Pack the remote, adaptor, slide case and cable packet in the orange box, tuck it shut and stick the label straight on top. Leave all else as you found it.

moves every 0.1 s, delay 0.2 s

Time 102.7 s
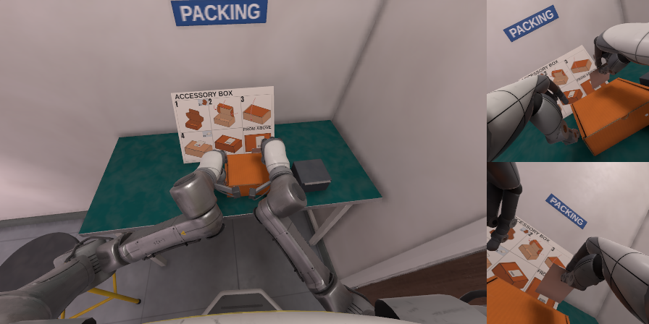C550 R518622367489565576495424565000t518548633i518558635m507548568r489546560e569647247 L486627346517592535503534406038t512487634i516411635m507453580r489456571e406630276 E497550

R500512495t506517493e509499496
R501512492499499500500t506517493e512498496
R501511489t506517493e517497498
R501511488498500500500t506517493e514498496
R502512489t506517493e507499493
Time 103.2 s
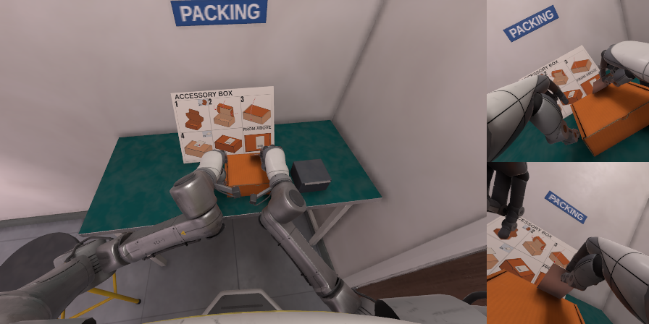C550 R518630365484565575498424565000t518548633i518558635m507548568r489546560e576647245 L486627346517592535503535406038t512487634i516411635m507453580r489456571e406630276 E497550

R501513490497500500500t506517493
R501514490497500499500t506517493i503481491
R501513491497500499500t506517493
R501514493497500500500t506517493i501479490
R500515494496500500500t506516493i495480489
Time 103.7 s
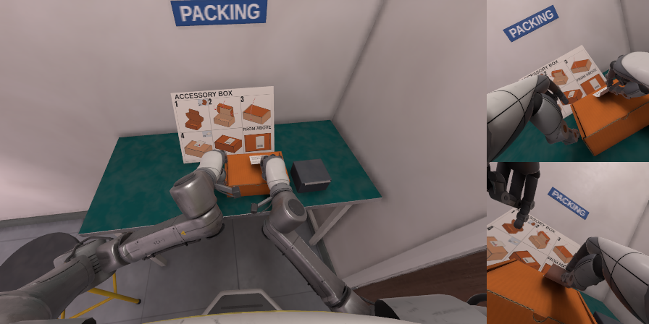C550 R519636360485567572498427568000t518548633i521558635m507548568r489546560e578646241 L486627346517592535503534406038t512487634i516411635m507453580r489456571e406630276 E497550

R500514496496500500500t506510496i495486493
R501508500492500501500t503506498i500494498
R501501504486499502500t501502499i505500500
R500496506482498502500t500501499i505500500
R499496507481498502500t500501500e511494541
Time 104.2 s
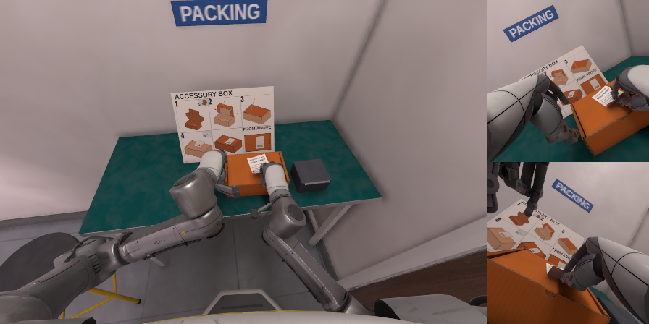C550 R519643358485573567499432574000t518546634i521557635m507548568r489546560e578646239 L486627346517592535503535406038t512487634i516411635m507453580r489456571e406630276 E497550

R500496507481499502500i501499500e508493540
R500496506481499502500t500498500i500501500m500499502r500499502e504492539
R500497506481499502500t498491500i497506500m500499505r500498505e501492538
R500498507481499502500i495508500m500500506r500498506
R500498507481498503500t498490501i497505501m500500505r500499505
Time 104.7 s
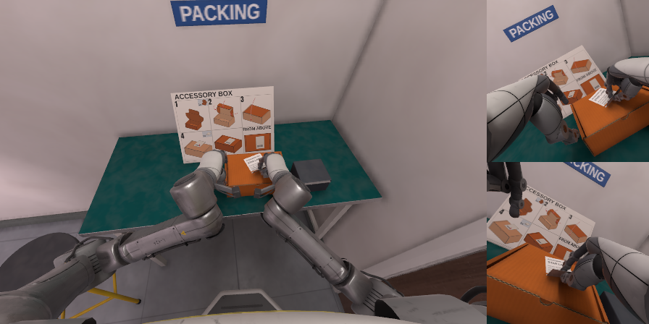C550 R519643361479589540499459591000t518547634i526559635m507548568r489546560e583643257 L486627346517592535503535406038t512487634i516411635m507453580r489456571e406630276 E497550

R500499507481498503500t498490501i497503501m500500505r500499504
R500500506481499502500t498488500i497505500m500499505r500500504
R500500504481499502500t498485500i497508500r500500503
R500500503481499502500t498488500i496506500m500500503r500500502
R500500502482498502500t499493500i497502500r500500502
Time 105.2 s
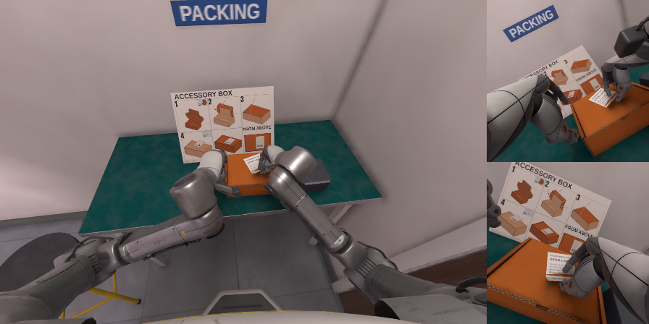C550 R518643363474596507497492600009t516532634i520567636m507547577r489544568e582639274 L486627346517592535503535406038t512487634i516411635m507453580r489456571e405630276 E497550

R500500499488499502500t499493500i498505500
R501500494496500501500t499496500r500500501
R501500491501500500500t499493500i499512501
R501501490503500500500t500498500
R501501492503500500500i499511500
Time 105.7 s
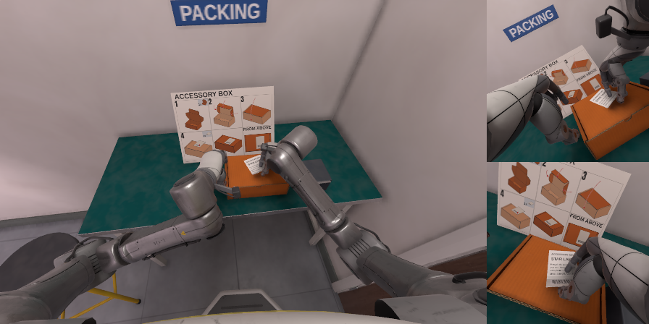C550 R518643362470594485495515599023t514521634i517573635m507547580r489544571e580636281 L486627345517592535503534406038t512487634i516411635m507453580r489456571e406630275 E497550

R501501492503500500500t501503500i499509499
R501501493503500500500t500499500i499510499
R501501493502501500500i499508500
R501501494
R501501496501500500500
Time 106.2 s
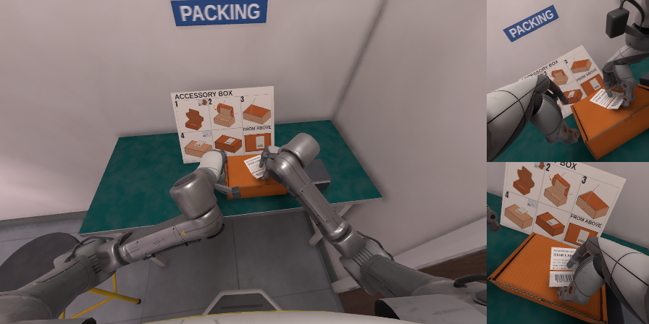C550 R519644359470595489495510599030t514520634i516585635m507547580r489544571e581638278 L486627345517592535503534406038t512487634i516411635m507453580r489456571e406630276 E497550

Ri499500500
Ri500498500
Ri500497500
Ri500496501
Ri499495501
R500501499i499494500
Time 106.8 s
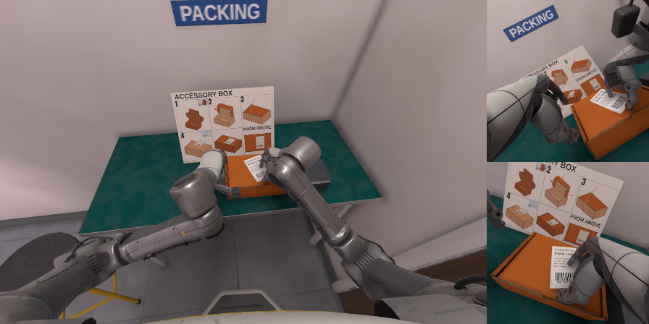C550 R519644358470595491495508600034t513518634i516589635m507547580r489544571e581638276 L486627345517592535503535406038t512487634i516411635m507453580r489456571e406630276 E497550

Ri500494500
Ri500494500
L501500499501501500500i500502500
Ri500495500 L503501499504503500500t500497500i500505500
L506503499507505500500t501494500i500509500
